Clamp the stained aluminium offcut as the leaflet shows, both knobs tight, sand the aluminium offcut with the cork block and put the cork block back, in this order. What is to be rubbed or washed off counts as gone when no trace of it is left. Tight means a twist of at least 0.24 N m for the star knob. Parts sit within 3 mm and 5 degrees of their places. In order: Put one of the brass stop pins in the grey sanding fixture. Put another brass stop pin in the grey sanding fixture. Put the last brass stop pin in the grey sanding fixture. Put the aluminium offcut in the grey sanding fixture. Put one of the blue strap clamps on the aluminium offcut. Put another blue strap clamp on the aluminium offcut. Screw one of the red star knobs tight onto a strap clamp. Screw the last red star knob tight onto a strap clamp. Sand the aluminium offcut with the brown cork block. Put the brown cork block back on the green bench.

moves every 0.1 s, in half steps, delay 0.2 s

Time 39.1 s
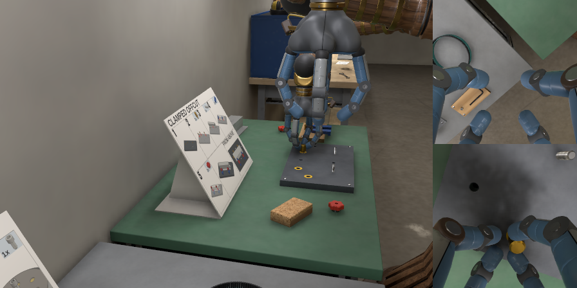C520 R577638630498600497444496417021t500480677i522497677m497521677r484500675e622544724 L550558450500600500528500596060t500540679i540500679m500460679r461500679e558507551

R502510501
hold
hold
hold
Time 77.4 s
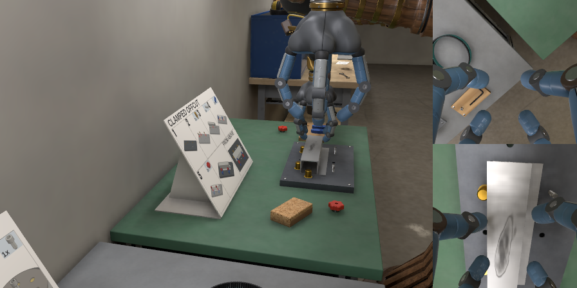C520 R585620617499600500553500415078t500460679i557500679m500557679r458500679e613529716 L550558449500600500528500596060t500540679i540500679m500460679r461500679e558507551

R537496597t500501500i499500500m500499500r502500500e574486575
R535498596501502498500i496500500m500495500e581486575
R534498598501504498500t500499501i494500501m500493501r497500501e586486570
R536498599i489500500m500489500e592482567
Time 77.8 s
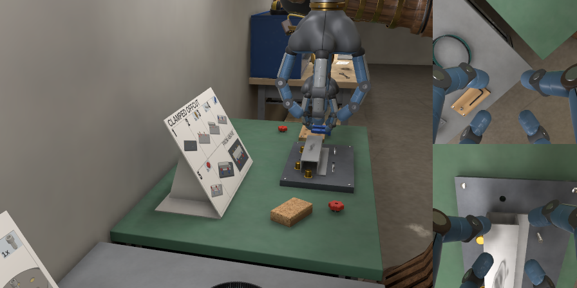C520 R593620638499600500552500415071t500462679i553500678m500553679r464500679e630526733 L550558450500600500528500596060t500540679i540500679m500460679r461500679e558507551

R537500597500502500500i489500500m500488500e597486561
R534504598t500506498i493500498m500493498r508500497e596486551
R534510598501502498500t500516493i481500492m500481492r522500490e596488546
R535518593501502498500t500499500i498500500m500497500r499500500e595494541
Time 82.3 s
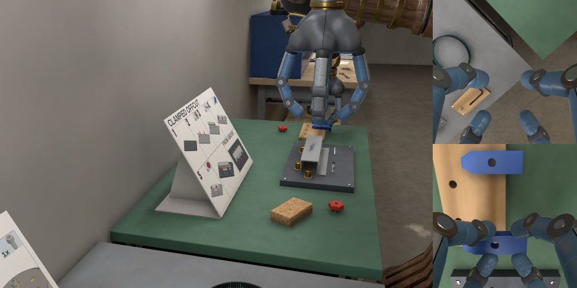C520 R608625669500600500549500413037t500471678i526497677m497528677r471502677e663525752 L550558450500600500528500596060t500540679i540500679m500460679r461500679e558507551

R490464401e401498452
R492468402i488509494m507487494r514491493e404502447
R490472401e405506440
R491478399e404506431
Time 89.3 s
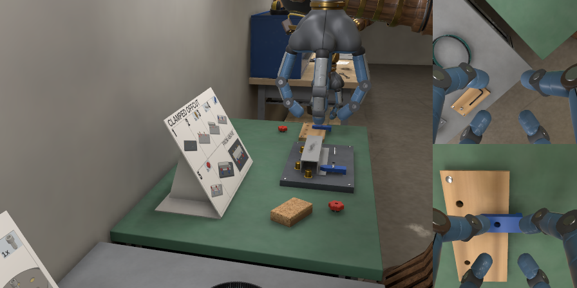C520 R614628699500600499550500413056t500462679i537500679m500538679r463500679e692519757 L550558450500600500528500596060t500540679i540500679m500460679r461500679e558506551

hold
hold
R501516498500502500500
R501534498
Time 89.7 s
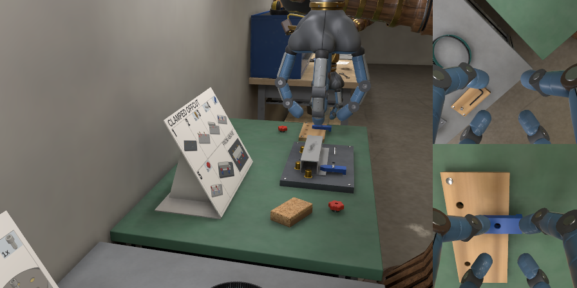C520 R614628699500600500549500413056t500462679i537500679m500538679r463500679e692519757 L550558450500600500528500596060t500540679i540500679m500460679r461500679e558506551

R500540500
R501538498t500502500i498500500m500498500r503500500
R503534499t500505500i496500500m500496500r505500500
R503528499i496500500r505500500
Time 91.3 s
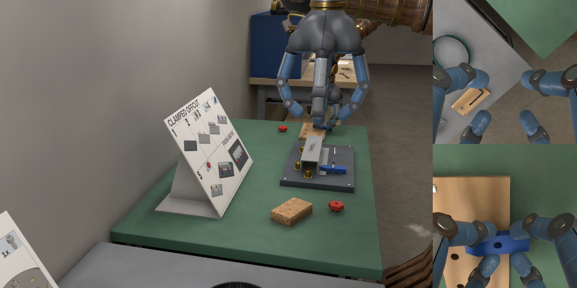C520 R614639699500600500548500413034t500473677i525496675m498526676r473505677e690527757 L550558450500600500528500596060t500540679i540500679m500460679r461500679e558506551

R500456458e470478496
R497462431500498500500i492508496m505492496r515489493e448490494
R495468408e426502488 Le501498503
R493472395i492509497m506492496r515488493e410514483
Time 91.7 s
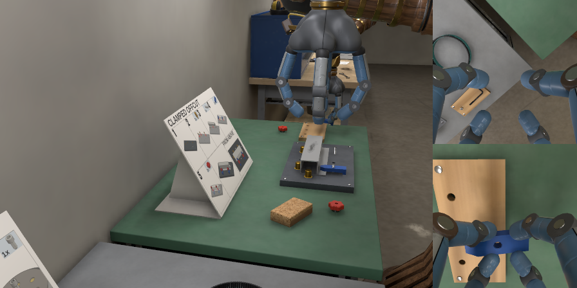C520 R613629690500600500549500413034t500473677i525497676m497526676r472504677e685522757 L550558450500600500528500596060t500540679i540500679m500460679r461500679e558506551

R494476394500500500500e402514476
R494474394i492510496r515487492
R495476392
R495478392
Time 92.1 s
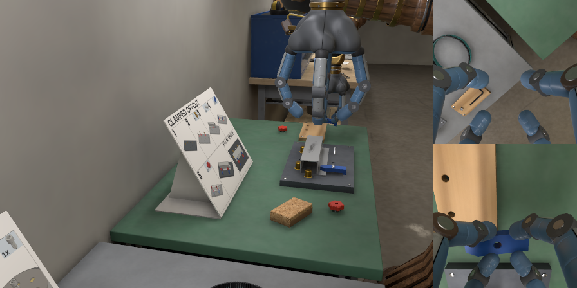C520 R611623664500600501549501413034t500472677i524497676m497526676r472504677e664525752 L550558450500600500528500596060t500540679i540500679m500460679r461500679e558506551

R495482392t499509496i493511496m508492496
R495486392
R495492392e393522429
R494502394500498500500e396522421
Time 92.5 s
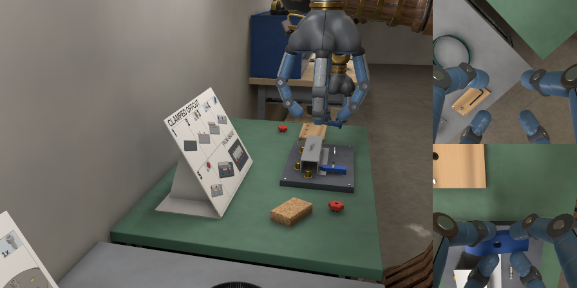C520 R610620644500600501549500413034t500472677i525497676m497526676r472503678e640530741 L550558450500600500528500596060t500540679i540500679m500460679r461500679e558506551

R496512397e407530418
R497514419
R499514443t499509495i492512496m509492496
R500506472
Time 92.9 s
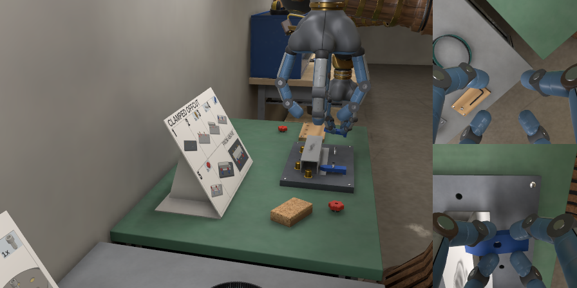C520 R608623621500600501550501413034t500472677i525497676m497526676r472503678e620535723 L550558449500600500528500596060t500540679i540500679m500460679r461500679e558506551

hold
hold
Rt499509495m510492496
Rt499509495
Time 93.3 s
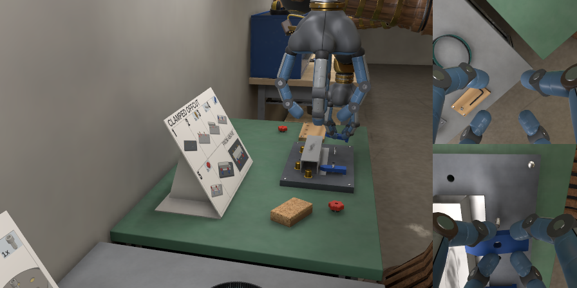C520 R608624619500600501550501413034t500472677i525497676m497526676r472504677e617537720 L550558450500600500528500596060t500540679i540500679m500460679r461500679e558506551

Rt499509495m511492496
R502508501499502502500t499509496
R501526503499508502500t499509496
R501536503500510500500t499509496m511492496
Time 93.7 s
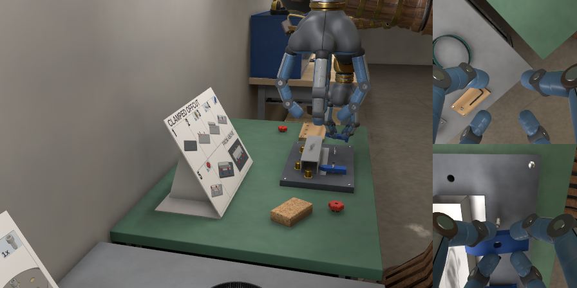C520 R608625619500600500548500413034t500472677i525497676m497526676r472504677e618538720 L550558449500600500528500596060t500540679i540500679m500460679r461500679e558506551

R499532502500508500500t498509495
R502524501500506500500t498509495
R502520501t498509495
R502518501t498509495
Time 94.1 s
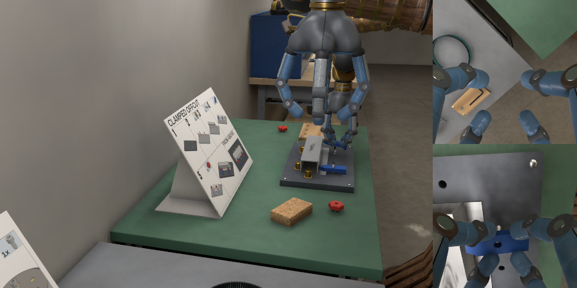C520 R607632619500600500544500410034t500472677i525497676m498526676r473504677e618543720 L550558450500600500528500596060t500540679i540500679m500460679r461500679e558506551

R502518501t498509495
R503516502t498509496
R504516500t498509496
R503512499t498509496m511492496
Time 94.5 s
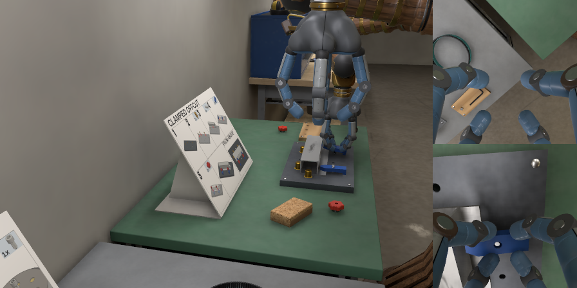C520 R607636619500600500543500410034t500472677i525497676m498526676r473504677e619546720 L550558450500600500528500596060t500540679i540500679m500460679r461500679e558506551

Rt498510495
R503508502t498510495
Rt498510495m511493497
Rt498510495
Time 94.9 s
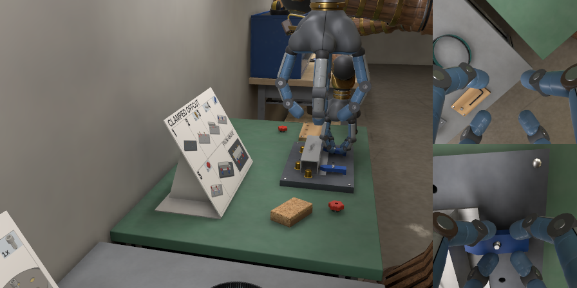C520 R607637619501600500543500410035t500472678i525497676m498526676r472503678e619546720 L550558450500600500528500596060t500540679i540500679m500460679r461500679e558506551

R504506500501498503500t498510495e497496498
R504504500501492503500t498510495
R505504503499492502500t498510495
Rt498510495
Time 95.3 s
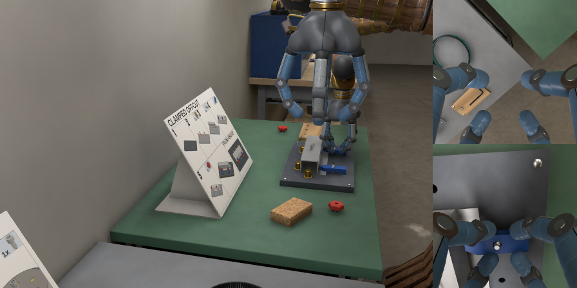C520 R607637619500600500546500411035t500472678i525497676m498526676r472503678e618545720 L550558450500600500528500596060t500540679i540500679m500460679r461500679e558506551

Rt499505498i496504499m504496499r508496497
Rt500499500i500499500m500499500r501500500
R506502501i501500500m500501500r499500500
Rt500499499i503500500m501502500r499500499
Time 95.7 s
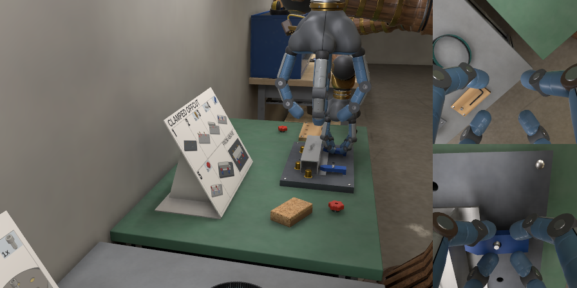C520 R607637619500600499547499412036t500471678i524497676m497526676r471503678e619545720 L550558449500600500528500596060t500540679i540500679m500460679r461500679e558506551

R506490501502498501500t500498499i504501500m502504500r498499499
R506468501t500497500i504501501m502504501r498499500
R503448502t500496501i505501501m501504501r496499500
R499438506t500496501i506502502m501505502r495498501
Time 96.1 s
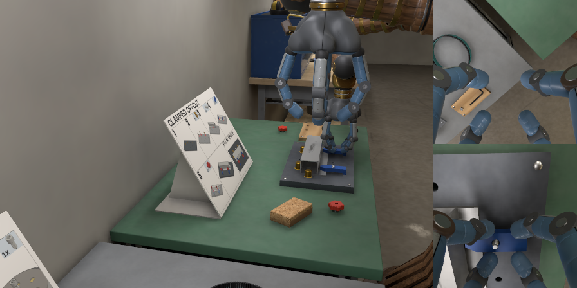C520 R608634619500600500547500412041t500468677i528497676m498529676r469503678e618544720 L550558450500600500528500596060t500540679i540500679m500460679r461500679e558506551

R491442523500494500500t500497501i506502502m502505502
R481456547500488500500i505502502m502505502r497498501
R470470569500482500500
R463482585500478500500t500499500i502501501e558454558
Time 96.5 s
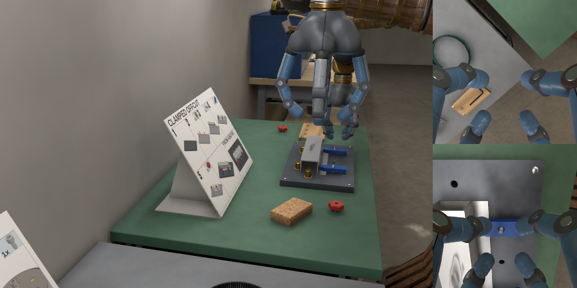C520 R606623624500600500551500414050t500464678i534499678m499534678r465501678e622535725 L550558449500600500528500596060t500540679i540500679m500460679r461500679e558506551

R460490593500476500500
R459492595500474500500m500501500r499500500
R459494595500474500500
R459498595500476500500
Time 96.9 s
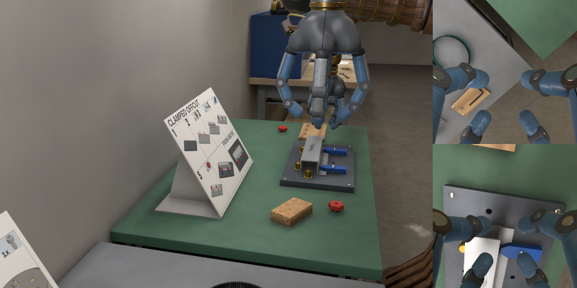C520 R597620643500600500566500425053t500464678i536500679m500536679r464500679e636526737 L550558450500600500528500596060t500540679i540500679m500460679r461500679e558506551

R459502595500476500500
R458506594502476501500
R459512592502476501500e535488519
R459518592500474500500
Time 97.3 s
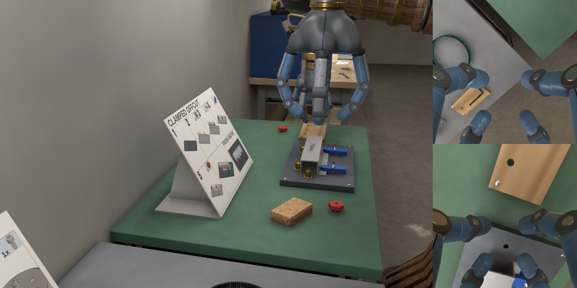C520 R588620664500600499579499439053t500464678i536500679m500536679r463500679e648523745 L550558450500600500528500596060t500540679i540500679m500460679r461500679e558506551

R460520593500474500500
R461522591501476503500
R461524588501476503500e515510509
R461524588502476501500i501500500e509506505
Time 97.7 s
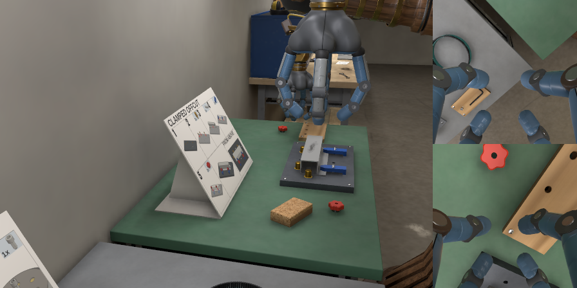C520 R577626687501600499590499457053t500464678i536500679m500536679r463500679e655524748 L550558450500600500528500596060t500540679i540500679m500460679r461500679e558506551

R466520575502480501500
R475514557501486503500
R487508534501490503500
R496502514
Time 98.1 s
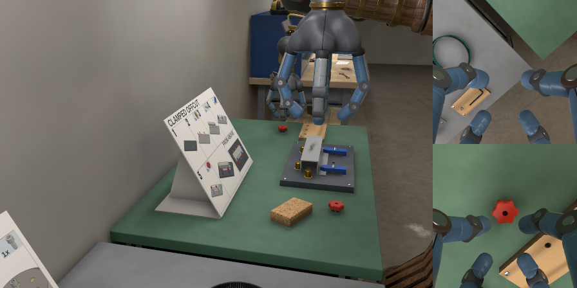C520 R571630701501600499595499469054t500464678i537500679m500536679r463500679e658525749 L550558450500600500528500596060t500540679i540500679m500460679r461500679e558506551

hold
hold
hold
R501518498
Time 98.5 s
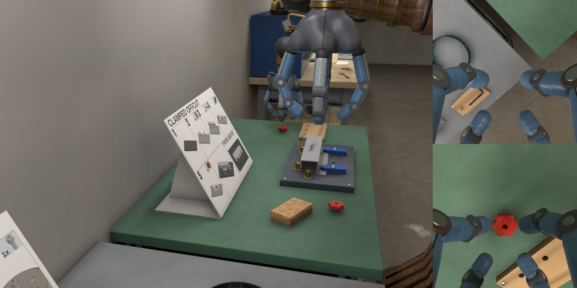C520 R570630703500600499596500471054t500464678i537500679m500536679r463500679e658526750 L550558450500600500528500596060t500540679i540500679m500460679r461500679e558506551

R502536497503502499500
R502540497
R502536497502500501500t500502500i497500500m500498500r503500500e490522494
R503534499t500504500i495500500m500496500r505500500e491520495
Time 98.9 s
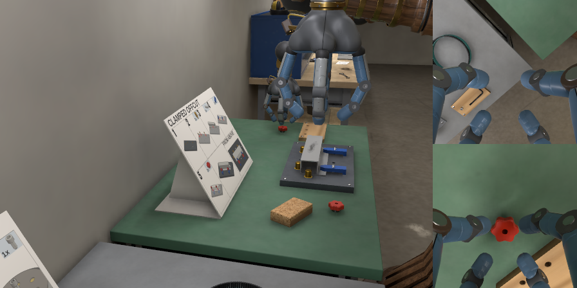C520 R570636703501600500595499470053t500464678i537500679m500536679r463500679e656530749 L550558450500600500528500596060t500540679i540500679m500460679r461500679e558506551

R503530499e491518495
R503518499t500504500i495500500m500496500r505500500
Rt500504500i495500500m500496500r505500500
Rt500504500i495500500m500496500r505500500
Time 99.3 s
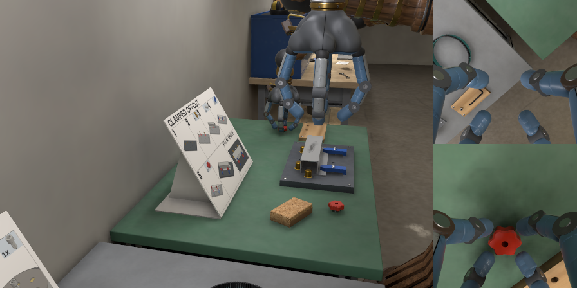C520 R570643703500600500596500471045t500468678i532500679m500533679r468500679e656533748 L550558450500600500528500596060t500540679i540500679m500460679r461500679e558506551

Rt500504500i495500500m500496500r505500500
Rt500504500i495500500m500495500r505500500
Rt500504500i499500499r501500499
Rt500501500i498500499m500499500r502500499
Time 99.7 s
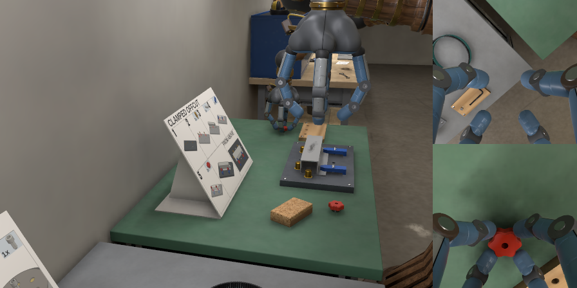C520 R570642703500600501596500471036t500473679i527500680m500528679r473500680e656533748 L550558450500600500528500596060t500540679i540500679m500460679r461500679e558506551

Rt500504498i491500496m500493497r509500496
Rt500509495i484500493m500487493r516500493
Rt500512494i480500491m500482491r519500491
R503496499i481500491m500483491
R503480495
R506462490500498500500
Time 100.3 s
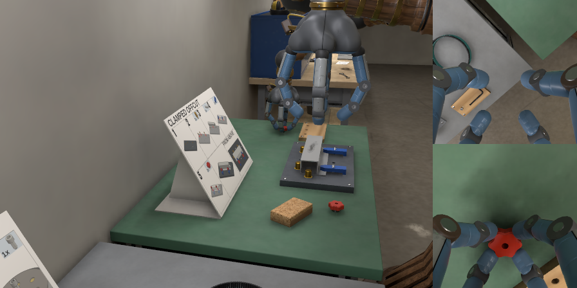C520 R570643703500600501596500471033t500474678i526500679m500526678r474500679e656533748 L550558450500600500528500596060t500540679i540500679m500460679r461500679e558506551

R513456475500494500500i482499491
R520458459500490500500
R528462435500484500500e484474495
R536466417500478500500
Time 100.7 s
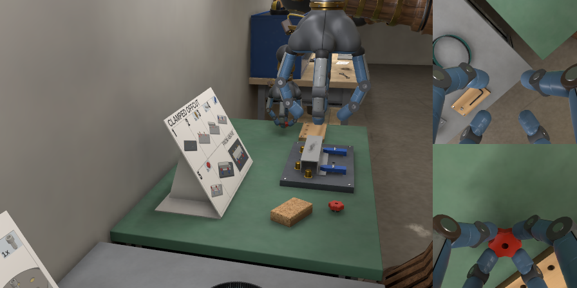C520 R572634697500600501597500475033t500474678i526500679m500526678r475500679e656528749 L550558450500600500528500596060t500540679i540500679m500460679r461500679e558506551

R540470407498476499500
R541470405498478499500
R542474406498478499500e460488481
R542474406498476499500
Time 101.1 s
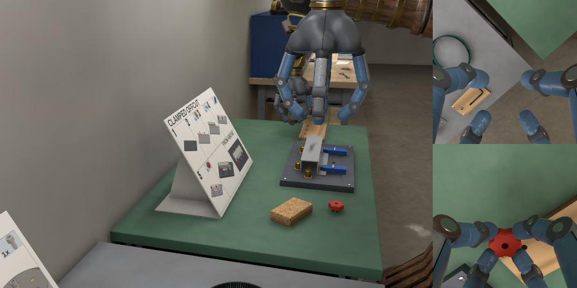C520 R580627678499600500600501491033t500474678i526500679m500526678r475500679e652524747 L550558450500600500528500596060t500540679i540500679m500460679r461500679e558507551

R541474405500476500500
R543474405501476498500
R541472405499476497500
R542478404498476499500e440496459
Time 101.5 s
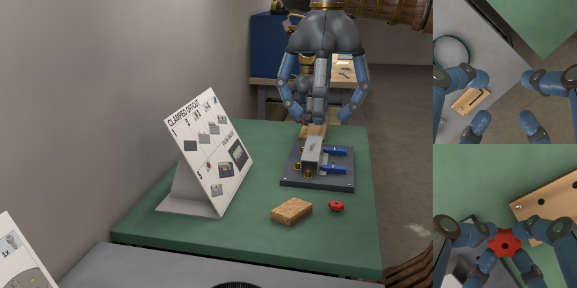C520 R589622658499600501600501509033t500474678i526500679m500526678r475500679e642521742 L550558450500600500528500596060t500540679i540500679m500460679r461500679e558506551

R543484405498476499500e438498456
R543490405498476499500e435506449
R543500405498476499500
R541508408500478500500
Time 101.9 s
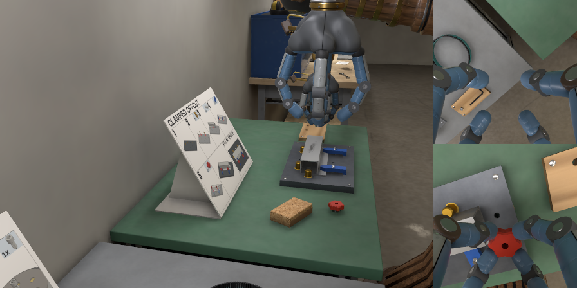C520 R597618639500600500597500525033t500474678i526500679m500526678r475500679e628520732 L550558450500600500528500596060t500540679i540500679m500460679r461500679e558506551

R532510428500482500500
R525508450498486499500
R514506476t500511494i482498490m499484492r517501491
R506502494
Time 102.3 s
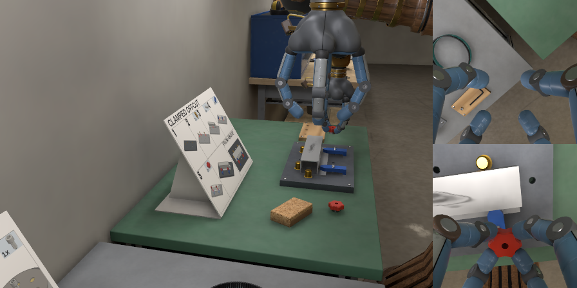C520 R604620620500600501591500540033t500474678i526500679m500526678r475500679e616524720 L550558449500600500528500596060t500540679i540500679m500460679r461500679e558506551

hold
hold
hold
hold
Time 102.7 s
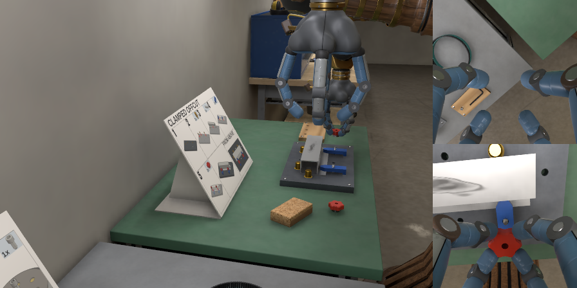C520 R605621619500600500591500541033t500474678i526500678m500526678r475500678e616525720 L550558450500600500528500596060t500540679i540500679m500460679r461500679e558506551

R502516501
R503532502
R503536502
R502530504
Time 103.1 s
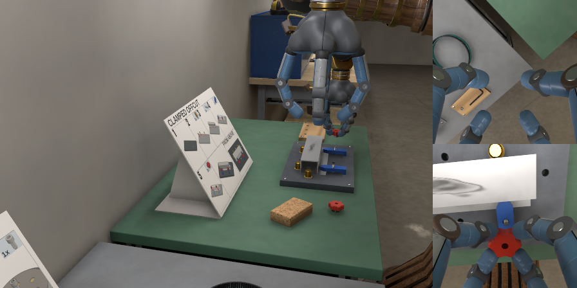C520 R605623619500600500591500541033t500474678i526500678m500526678r475500678e616528719 L550558449500600500528500596060t500540679i540500679m500460679r461500679e558506551

R503522502
R502514501e498502496
R502510501e497500493
R502508501e502508501
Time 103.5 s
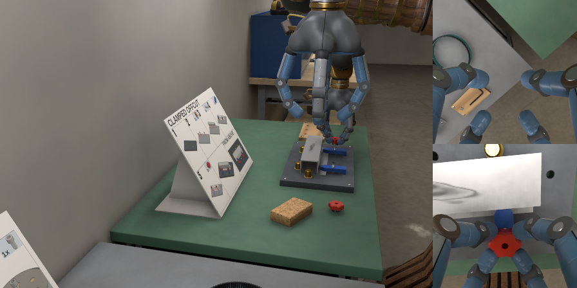C520 R605630619500600500591500541033t500474678i526500678m500526678r475500678e615531719 L550558450500600500528500596060t500540679i540500679m500460679r461500679e558506551

R503510502e501508498
R503510502e502508501
hold
hold
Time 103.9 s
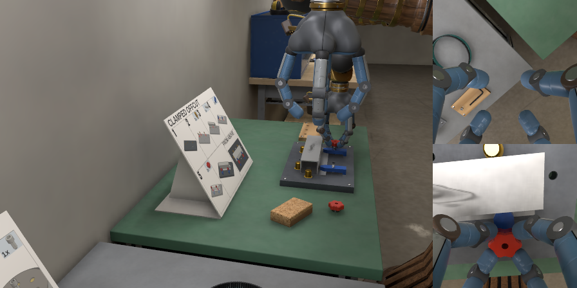C520 R605632620500600500591500541033t500474678i526500678m500526678r475500678e615532719 L550558450500600500528500596060t500540679i540500679m500460679r461500679e558506551

Ri482497492r517501492
hold
Rt500508496i487498494m499488494r513501494
R503500502t500503499i495499498m500496498r505500498
R508500502t500499500i501500500m500501500r499500500
R511498504t500499500m500501500r499500500
R513498506t500499500i501500500m500502500r498501500
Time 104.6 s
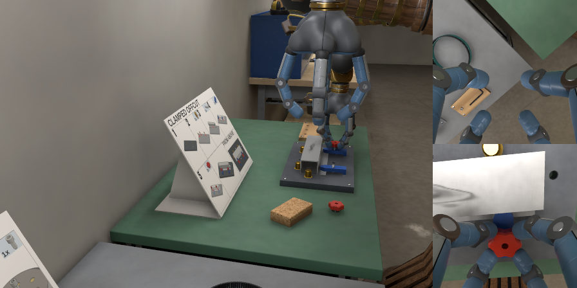C520 R605632620500600500591500541036t500472679i528500679m500527678r473499679e615532719 L550558449500600500528500596060t500540679i540500679m500460679r461500679e558506551

R513498506t500499499i502500499m500503500r498501499
R515498507t500497499i506500499m500506500r493501499
R523500505t500491499i512500500m500511501r487500500
R527504505t500491498m500511500
